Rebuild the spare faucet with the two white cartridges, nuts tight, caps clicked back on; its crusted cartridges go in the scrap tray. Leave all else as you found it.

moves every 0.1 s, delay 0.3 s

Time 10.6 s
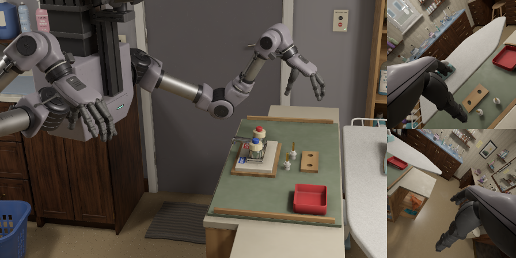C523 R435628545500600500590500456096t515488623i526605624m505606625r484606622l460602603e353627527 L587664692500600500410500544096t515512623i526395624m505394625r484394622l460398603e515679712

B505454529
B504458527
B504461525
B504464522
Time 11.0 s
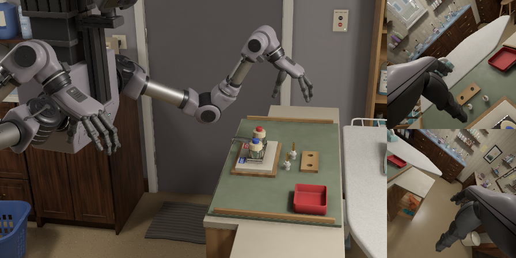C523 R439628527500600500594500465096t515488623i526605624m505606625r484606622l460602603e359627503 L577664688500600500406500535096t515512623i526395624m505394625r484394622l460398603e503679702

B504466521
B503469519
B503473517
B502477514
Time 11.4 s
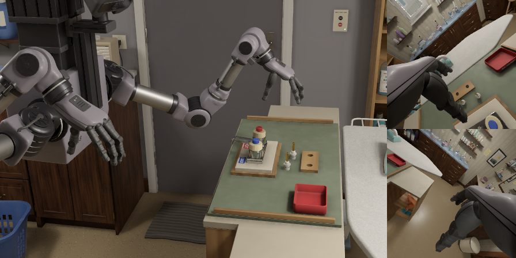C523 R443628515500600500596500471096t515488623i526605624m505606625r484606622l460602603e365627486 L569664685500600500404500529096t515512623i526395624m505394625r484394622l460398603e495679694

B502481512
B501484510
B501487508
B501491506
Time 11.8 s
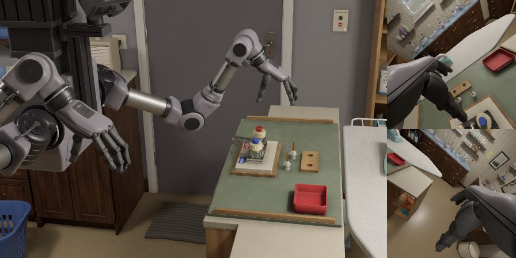C523 R446628506500600500597500476096t515488623i526605624m505606625r484606622l460602603e369627475 L564664682500600500403500524096t515512623i526395624m505394625r484394622l460398603e491679688

B501495503
hold
hold
hold
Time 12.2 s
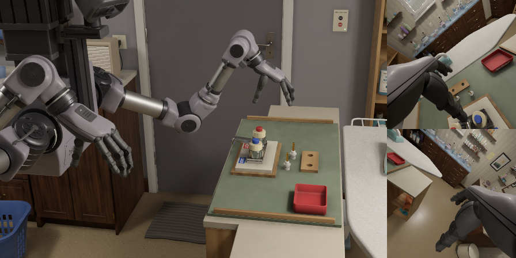C523 R448628503500600500598500478096t515488623i526605624m505606625r484606622l460602603e371627470 L562664681500600500402500522096t515512623i526395624m505394625r484394622l460398603e489679686

hold
hold
hold
Lr500504501
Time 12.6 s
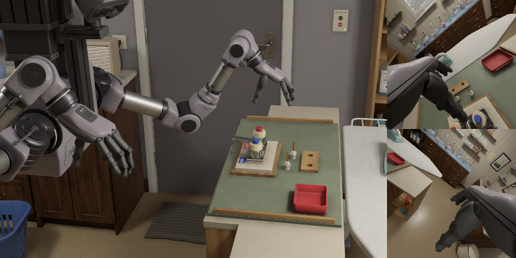C523 R448628502500600500598500478096t515488623i526605624m505606625r484606622l460602603e371627470 L562664681500600500402500522096t515512623i526395624m505394625r484394622l460398603e489679686

Lr502523499l503512505
Lr505557480l509542503
Lr504558455l512561479
Lr502536451l509546455
Ll503519457
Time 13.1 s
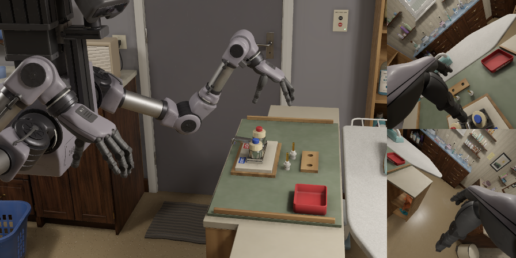C523 R448628502500600500598500478096t515488623i526605624m505606625r484606622l460602603e371627470 L562664681500600500402500522096t515512623i526395624m505394625r487425619l464417609e489679686

Lr500501489
Lr500500495l500500493
L499500504t500498501i500502501m500502500r500499496
L496500515500499500500t500494501i499505501m500506500l500500499
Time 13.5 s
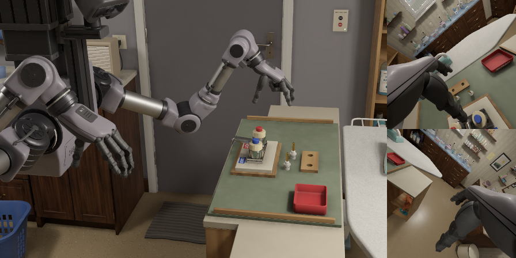C523 R448628502500600500598500478096t515488623i526605624m505606625r484606622l460602603e371627470 L562664681500600500402500522096t515512623i526395624m505394625r489461570l473463562e489679686

L493500529500498499500t500492501i499508501m500509500
L490500542500497499500t500490501i499510500m500510500
L488502548500496498500t500490500i499510500m500510500
L488510549499496498500t500489500i499510500m500511500
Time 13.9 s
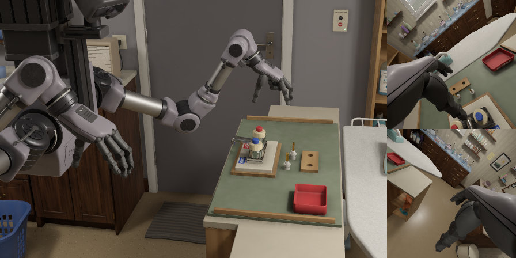C523 R448628502500600500598500478096t515488623i526605624m505606625r484606622l460602603e371627470 L561664687500600500402500521091t515506624i525401626m505400625r489460566l473463560e486678692

L489521545499496498500t500489500i499510500m500511500
L492534535t500489500i499510500m500511500
L494544524t500489500i499510500m500511500
L496548513t500498500i500501500m500501500
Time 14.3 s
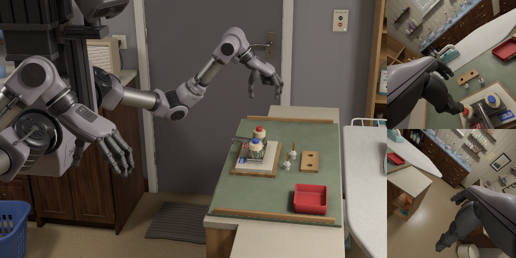C523 R448628502500600500598500478096t515488623i526605624m505606625r484606622l460602603e371627470 L557669707503600499401503515064t515493624i524414626m505414625r489460566l473463560e472676716

L498545507t501482497i499509499m500509498r500500498l500499498
L500538503t500501500i500503500m500502500r500501500l500500499
L500526502t499500500i500503500m500503500r500500501
L500514500t499504501r500500501l500500501
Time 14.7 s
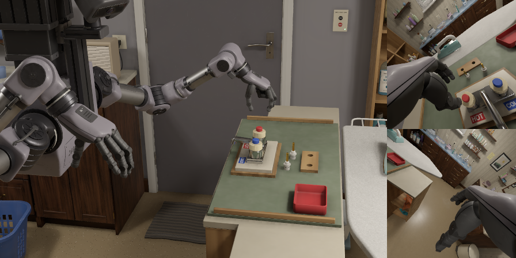C523 R448628502500600500598500478096t515488623i526605624m505606625r484606622l460602603e371627470 L555687714503600499401503515044t515482624i523422626m505422625r489460566l473462559e458677726

hold
hold
hold
hold
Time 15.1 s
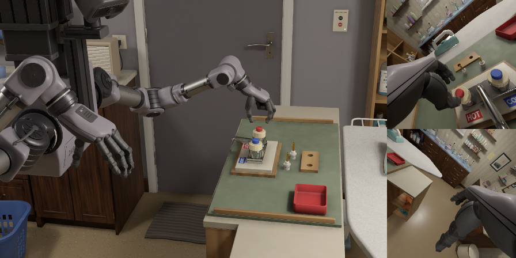C523 R448628502500600500598500478096t515488623i526605624m505606625r484606622l460602603e371627470 L555694714503600499401503514041t515481624i523425626m505425625r489460566l473462559e455679727

L500510501t500497500i500503500m500502500
L499519502t500494500i499506500m500504500
L498521501m500504500
L499515501t500495500i499506500m500504500
L500509501t500496500i499506500m500504500
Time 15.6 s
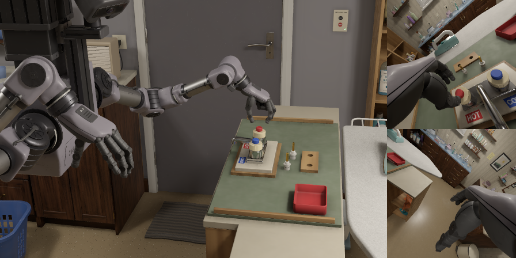C523 R448628502500600500598500478096t515488623i526605624m505606625r484606622l460602603e371627470 L555697714503600499401503514038t515479625i523427626m505426625r489460566l473462560e454680727

Lt500496500i499506500m500504500
Lt500495500i499506500m500504501
Lt500495500i499506500m500504501
Lt500500499i500501500m500505500
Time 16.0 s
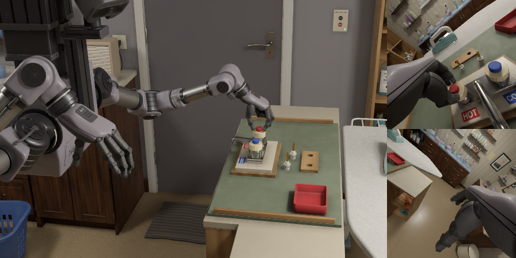C523 R448628502500600500598500478096t515488623i526605624m505606625r484606622l460602603e371627470 L555702714503600499401503514025t515473625i522435626m505432625r489460566l473462560e453682727

Lt500501499i500501499m500506499
Lm500506500
Lt500498500i500504499m500501500
Lt502477493i499514496m500510495r500500498l500500499
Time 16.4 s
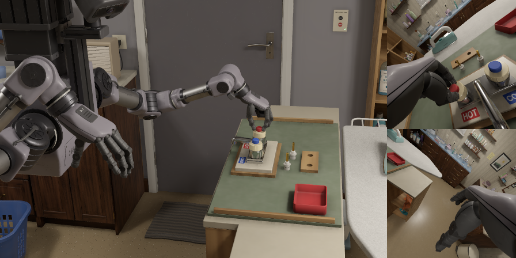C523 R448628502500600500598500478096t515488623i526605624m505606625r484606622l460602603e371627470 L555702714503600499401503514020t515472624i522437626m505437626r489460566l473462560e453682727

Lt506457480i498525490m500520488r500500497l500500497
L500500500t508447466i497532484m500526483r500500497
Lt508449467r500500497l500500498
Lt507454473i498527486m500523486r500500497l500500498
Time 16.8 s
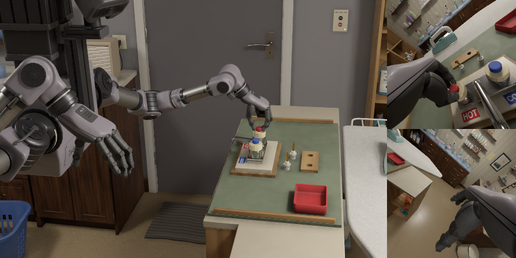C523 R448628502500600500598500478096t515488623i526605624m505606625r484606622l460602603e371627470 L555702714503600499401503514016t515470624i522439626m505440625r489460565l473462559e453682727

Lt507458477i498525488m500521488r500500497l500500498
L501498501t508454472i498527486m500524486r500500497l500500498
L501497501t509450466i498530484m500526484r500499497l500499498
L501496501r500499497l500499498
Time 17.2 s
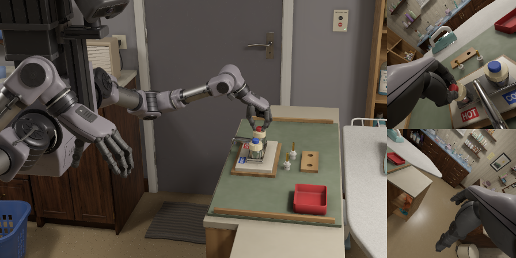C523 R448628502500600500598500478096t515488623i526605624m505606625r484606622l460602603e371627470 L555703714503600499401503514014t514469624i522440625m505440625r489460561l473462556e453682727

L501495501l500499498
L501493501t509450467r500499499l500499498
hold
L500498500t507454472i498527486m500524486r500499499l500499499
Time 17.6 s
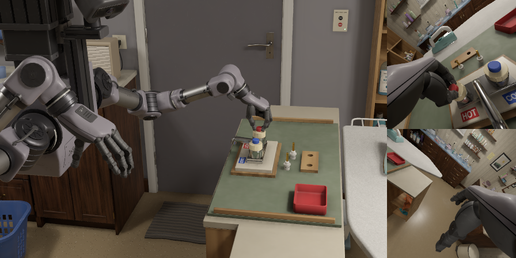C523 R448628502500600500598500478096t515488623i526605624m505606625r484606622l460602603e371627470 L555703714503600499401503514013t515468624i522440625m505440625r488459557l473461553e453682727

Lt509450467i498530484m500526484r500499499l500499499
Lt507455473i498527487m500523487r500499499
Lt506461479i498523489m500520489r500499499
L500499501t506463481i498522490m500519490
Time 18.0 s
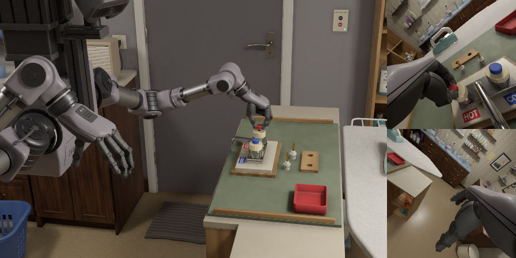C523 R448628502500600500598500478096t515488623i526605624m505606625r484606622l460602603e371627470 L555701714503600499401503514013t514468623i522440625m505440625r488458556l472460551e453681727

L500493503
L501486507
L503484518500501500500
L505488530500503500500
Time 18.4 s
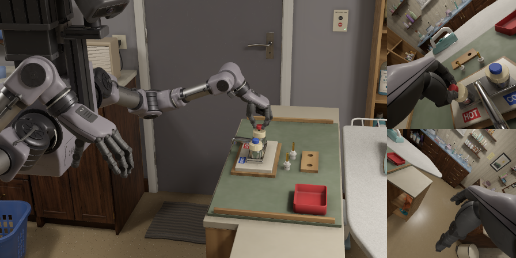C523 R448628502500600500598500478096t515488623i526605624m505606625r484606622l460602603e371627470 L555700715503600499401503514014t514469623i522440625m505440625r488457555l472460551e453681727

L507497540500505500500
L507508542500506500500t508458476i498524488m500521488r500500501
L506523537501504500500t509454472i498527486m500524486
L505536528501502500500t509450467i498530484m500526484
